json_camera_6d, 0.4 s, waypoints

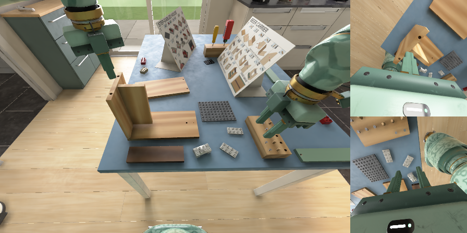R 257 30 376, -11 64 76, 2 77 -64, 40. L -186 -124 382, 0 63 77, 86 -40 33, 0. Base. Head 0 50. Camera 481, 0 -64 -77
{"right": {"position": [0.257, 0.030, 0.376], "rotation": [0.994, 0.055, 0.098, 0.020, 0.769, -0.639], "gripper": 0.040}, "left": {"position": [-0.186, -0.124, 0.382], "rotation": [-0.512, -0.665, 0.544, 0.859, -0.395, 0.326], "gripper": 0.000}, "base": [0.000, 0.000, 0.000], "head": [-0.001, 0.874]}

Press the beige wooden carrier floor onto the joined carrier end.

{"right": {"position": [0.279, 0.034, 0.365], "rotation": [1.000, -0.024, 0.017, 0.029, 0.767, -0.641], "gripper": 0.040}, "left": {"position": [-0.185, -0.124, 0.381], "rotation": [-0.512, -0.665, 0.543, 0.859, -0.395, 0.326], "gripper": 0.000}, "base": [0.000, 0.000, 0.000], "head": [-0.002, 0.874]}
